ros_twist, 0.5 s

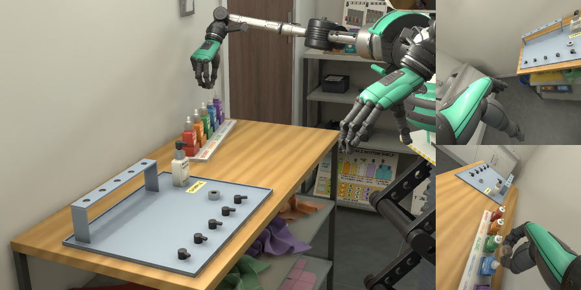R 544 -527 178, 0 1 -100, 68 74 1, 22, tips 13 26 124, 24 62 126, 6 64 125, -10 43 56, -22 42 51. L 370 363 275, 0 0 -100, -100 0 0, 96, tips 15 12 123, 21 -106 124, 4 -106 125, -13 -107 122, -28 -104 102. Base. Camera 797 1288 636, -14 -93 -34, -99 16 -3

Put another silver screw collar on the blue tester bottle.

right_twist: {linear: {x: -0.008, y: -0.036, z: -0.043}, angular: {x: 0.00, y: 0.00, z: 0.03}}
right_gripper: {position: 0.007}
right_thumb: {thumb_x: 0.000, thumb_y: 0.000, thumb_z: 0.000}
right_index: {index_x: 0.000, index_y: 0.000, index_z: 0.000}
right_middle: {middle_x: 0.000, middle_y: 0.000, middle_z: 0.000}
right_ring: {ring_x: 0.000, ring_y: 0.000, ring_z: 0.000}
right_little: {little_x: 0.000, little_y: 0.000, little_z: 0.000}
left_twist: {linear: {x: 0.000, y: 0.000, z: 0.000}, angular: {x: 0.00, y: 0.00, z: 0.00}}
left_gripper: {position: 0.096}
left_thumb: {thumb_x: 0.000, thumb_y: 0.000, thumb_z: 0.000}
left_index: {index_x: 0.000, index_y: 0.000, index_z: 0.000}
left_middle: {middle_x: 0.000, middle_y: 0.000, middle_z: 0.000}
left_ring: {ring_x: 0.000, ring_y: 0.000, ring_z: 0.000}
left_little: {little_x: 0.000, little_y: 0.000, little_z: 0.000}
cmd_vel: {linear: {x: 0.000, y: 0.000}, angular: {z: 0.000}}
